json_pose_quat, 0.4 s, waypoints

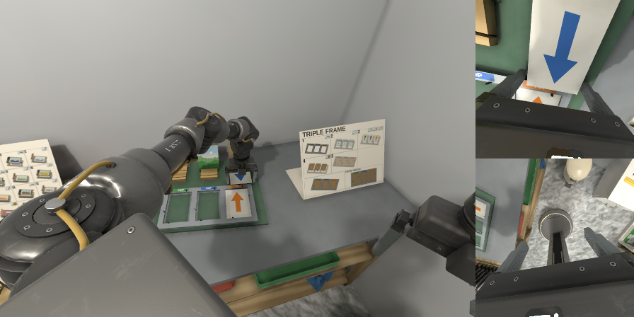R 379 -73 409, 0 0 -100, 0 -100 0, 110. L 602 476 35, 0 0 -100, 73 -68 0, 110. Head 42 41. Camera 113 57 732, 56 50 -66, 67 -74 0
{"right": {"position": [0.379, -0.073, 0.409], "rotation": [0.000, -1.000, 0.000, 0.000], "gripper": 0.110}, "left": {"position": [0.602, 0.476, 0.035], "rotation": [0.001, -0.916, -0.401, 0.001], "gripper": 0.110}, "head": [0.732, 0.720]}

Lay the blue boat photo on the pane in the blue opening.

{"right": {"position": [0.380, -0.073, 0.409]}, "left": {"position": [0.602, 0.476, 0.036], "rotation": [0.001, -0.916, -0.402, 0.001], "gripper": 0.095}}
